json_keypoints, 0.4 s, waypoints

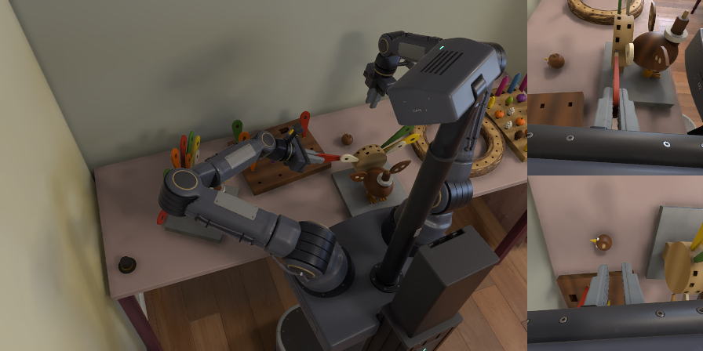R 481 -257 212, 1 14 -99, -100 1 -1, 16. L 379 -11 164, -12 -83 -55, -99 15 -1, 6. Base. Camera -413 538 1318, 55 -25 -79, -42 -91 0
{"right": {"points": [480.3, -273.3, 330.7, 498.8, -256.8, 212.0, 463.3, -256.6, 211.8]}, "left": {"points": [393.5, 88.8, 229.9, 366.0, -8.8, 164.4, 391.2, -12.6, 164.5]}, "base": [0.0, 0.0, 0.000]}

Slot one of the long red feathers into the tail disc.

{"right": {"points": [480.4, -273.5, 330.6, 499.0, -257.0, 211.9, 463.4, -256.7, 211.7]}, "left": {"points": [392.6, 79.1, 229.7, 367.9, -18.3, 163.3, 387.7, -21.3, 163.4]}, "base": [-0.1, 0.0, 0.000]}
